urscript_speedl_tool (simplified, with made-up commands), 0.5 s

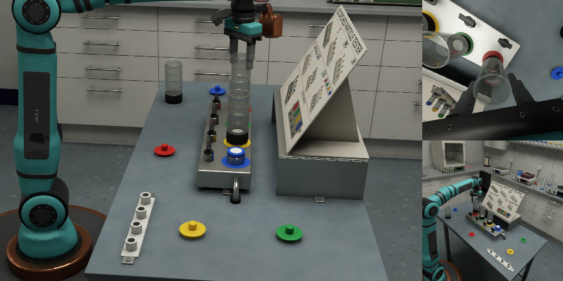R 99 545 1628, 1 100 0, -63 0 78, 57. Base. Camera 753, 1 44 90, 100 -2 0

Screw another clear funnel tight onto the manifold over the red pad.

speedl(in_tool([0.000, -0.001, 0.036, 0.00, 0.00, 0.00]), a=5)
rq_move(147)
set_base([0.000, 0.000, 0.000])
